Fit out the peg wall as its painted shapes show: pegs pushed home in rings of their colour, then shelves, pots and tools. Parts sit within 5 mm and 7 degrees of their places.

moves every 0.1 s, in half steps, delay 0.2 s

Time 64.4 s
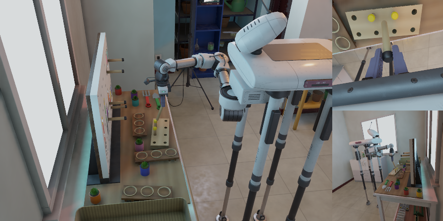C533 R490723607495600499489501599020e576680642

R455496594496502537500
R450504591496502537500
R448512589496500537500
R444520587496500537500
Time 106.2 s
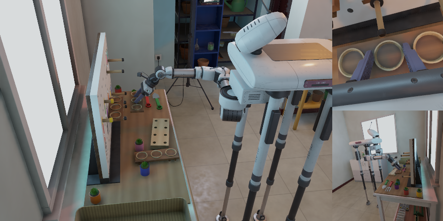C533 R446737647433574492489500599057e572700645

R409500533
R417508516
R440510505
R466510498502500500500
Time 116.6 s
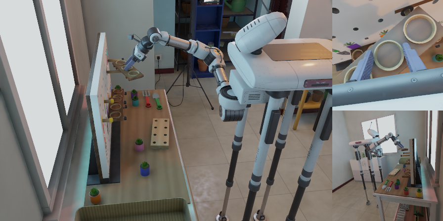C533 R439673625433574503504500600057e559668637

R450502601502536500500
R447506595502536502500
R448512583502530502500
R454514568502522500500
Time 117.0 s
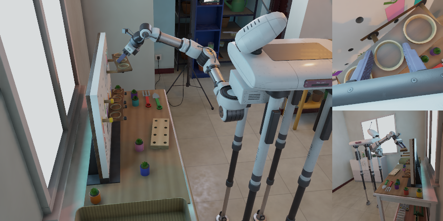C533 R429673647436575520530501595057e548666633

R465512544
R477510523
R487506508
hold
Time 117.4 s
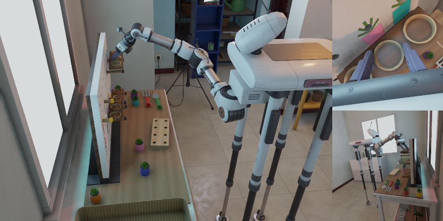C533 R421676657439575526540500592057e539667629

R500500498
hold
R500500500500502500500
hold
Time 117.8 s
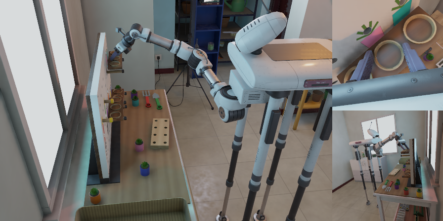C533 R420676658439574527540500592057e538667629

R498502498500500502500
R494508499
R492516499498500504500
R490524499498500504500
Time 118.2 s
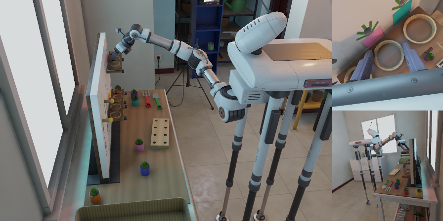C533 R420677657438574527540500592057e538668629

R494522499
R498518498500500502500
R500512500500500502512
hold
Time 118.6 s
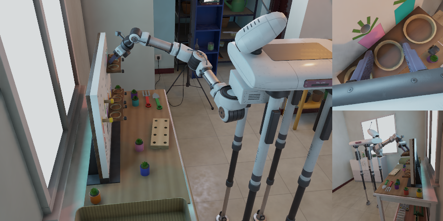C533 R418682657437573527540501592057e539671631

R500502500
R500502500
hold
hold
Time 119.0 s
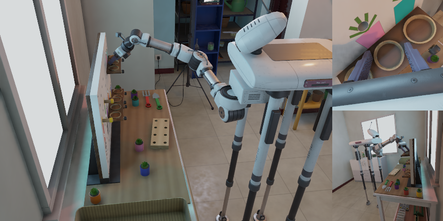C533 R418683657436572527540502592069e540671631

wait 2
R500490500
R504476500
R522464497
R542460497500502500500
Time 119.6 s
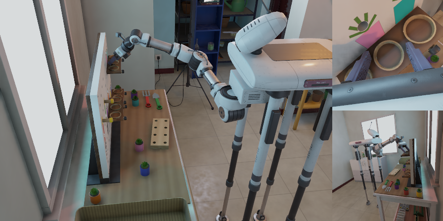C533 R418681657436572527540502592069e539670631

R569476506502508502500
R591502517504514503503e593504533
R596528525505518505500e601516534
R588548528505522505500e596518527
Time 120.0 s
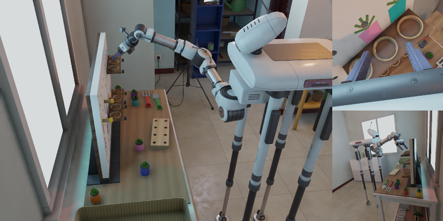C533 R430676658437571530544501590069e553668635

R572568526505522505500e581522520
R557582523505518505500e567532518
R541592523504518503500
R529596523502516504500
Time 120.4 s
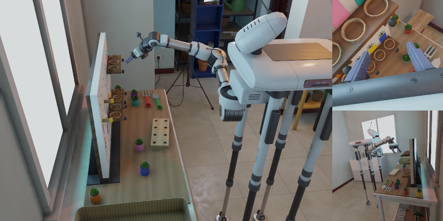C533 R447687663439567543557500582072e571673640

R519600520502514504500
R512604519504514503500
R506604515504514503500
R502602516502512504500
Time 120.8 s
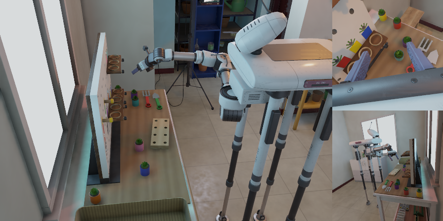C533 R453708668443564551566499575072e576682643

R496602515502510504500
R493602513502510504500
R492602513502512504500e480554504
R492598513504512502500e476556503
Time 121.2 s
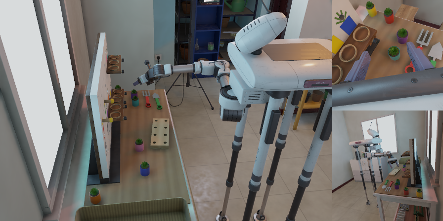C533 R453731671446561558573500569072e574695645

R489588511504510502500
R491576511502510504500
R493554507502508504500
R495532505502506502500
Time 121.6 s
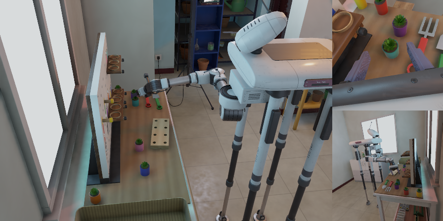C533 R451751674450559564578500562072e569707645

R498512502
hold
hold
R500500500
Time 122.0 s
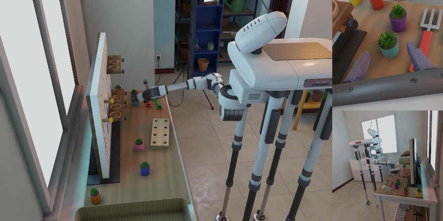C533 R450757675451557566580500560072e568711644

R498502500
R497506504e496496500
R493514511
R485526522
R477538529
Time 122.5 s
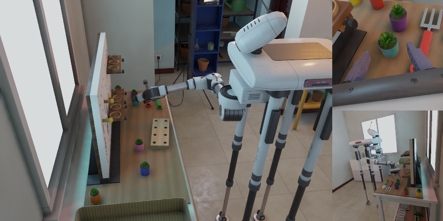C533 R450758676451557566580500560072e567710644

R476542533
R476540531
R483530524
R490518515500500500472
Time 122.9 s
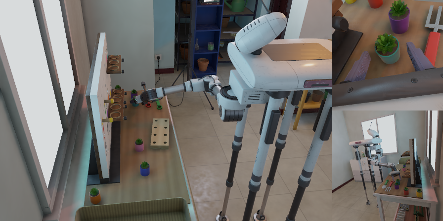C533 R445766682451557566580500560072e561716643

R495508509
R496504502
R498502500
hold
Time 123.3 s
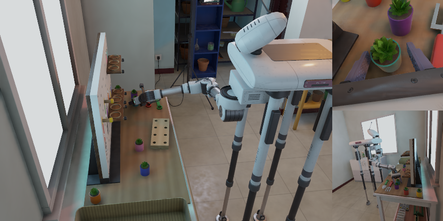C533 R443770685451557566580500559052e559717642

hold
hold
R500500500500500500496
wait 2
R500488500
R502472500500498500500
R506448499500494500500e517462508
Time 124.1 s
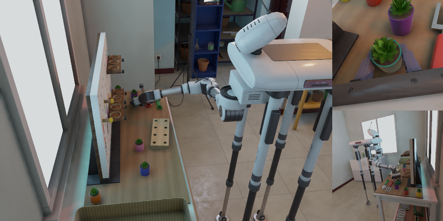C533 R443769685451557566580500560048e559717642

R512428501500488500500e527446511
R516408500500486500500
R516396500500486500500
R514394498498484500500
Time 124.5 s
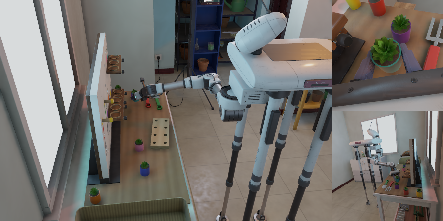C533 R445754685447557562576500565048e565707644

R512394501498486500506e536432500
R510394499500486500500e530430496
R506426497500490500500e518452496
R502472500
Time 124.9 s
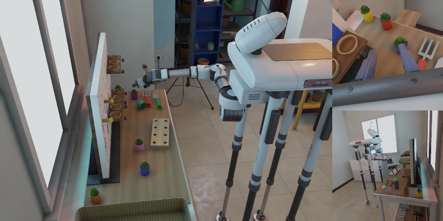C533 R448731685440557556568500573044e572692644

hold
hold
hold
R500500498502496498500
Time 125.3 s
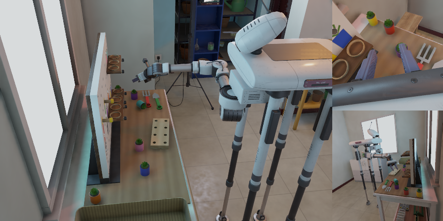C533 R448727685439557555567500574044e573690644

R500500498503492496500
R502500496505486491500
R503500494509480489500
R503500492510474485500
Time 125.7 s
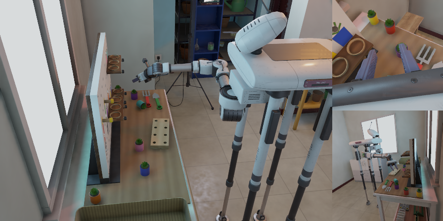C533 R448727684438558552562496578044e574689644

R503502488512470482500
R505504487512470482500
R505506487512468482500
R503504488512468482500
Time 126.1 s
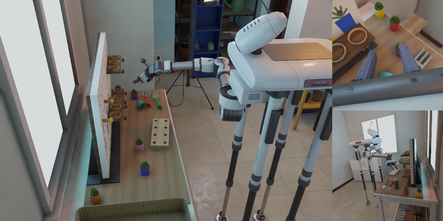C533 R449728682435562544543482588044e576684643

R502504486512470482500
R504504485512470482500
R505506487514468482500
R505506489514468482500
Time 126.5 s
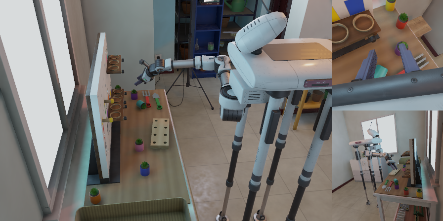C533 R449729679434567535519470593044e576681643

R503508490512468482518
R503506490512468482500
R505506489512470482500
R505506491512470482500
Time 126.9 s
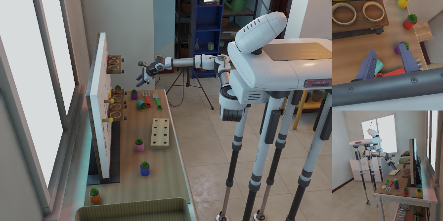C533 R450730676436572526492460591044e576682643

R503508492512468482500
R503508492514468482500
R505506491514470482500
R505506491512470482500
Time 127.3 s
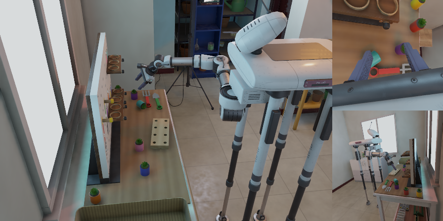C533 R451732675441578519465454582062e573683643

R503508494512470482500
R503508494512470482500
R503508494514468482500
R503508494514468482500
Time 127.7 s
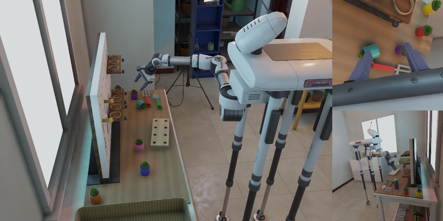C533 R452733673448584514442453567062e570683643

R505508495512470482500
R503508494512470482500
R503508494512470482500
R503508496512470482500
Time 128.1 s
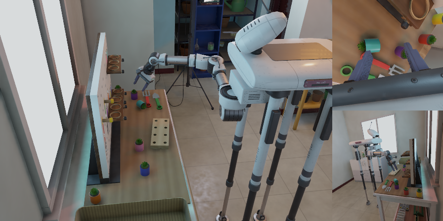C533 R453735672457589511423457546062e565683642

R503508496514470482500
R503510496514470482500
R503510496512470482500
R503510496512470482500
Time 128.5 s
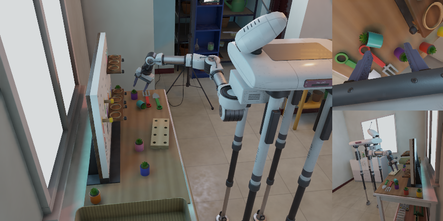C533 R453737670466593512409465522062e560682641

R503510494512470482500
R503512496514470482500
R503512496514468482500
R502512496512468482500
